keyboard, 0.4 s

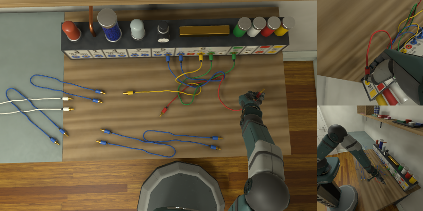R 420 1177 199, 77 42 48, -62 66 42, 4, tips 12 33 124, 16 59 124, 6 45 63. Base. Camera 1276, 1 99 13, 100 -1 0

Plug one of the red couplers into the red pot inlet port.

> d21 f20 w93 k13 q22 l13 x4
